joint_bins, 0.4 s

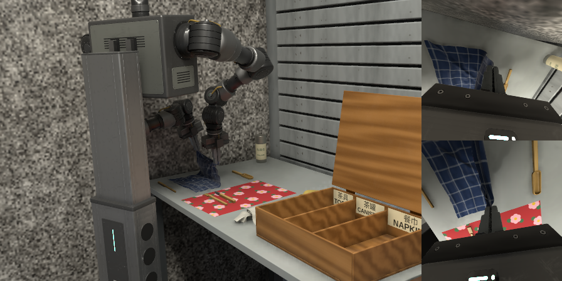R joints 77 1 -125 97 -52 -26 119, 419 -30 113, 15 8 -99, 89 -44 10, 3. L joints 10 -1 -22 100 30 -92 56, 509 146 137, 30 -9 -95, 85 -42 31, 2. Torso joints 945. Base. Camera -1254 -1230 639, 79 58 -21, 58 -81 -6

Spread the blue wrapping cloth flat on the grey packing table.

127 129 128 126 130 129 125 3 129 126 129 124 127 130 127 0 128 128 128 128
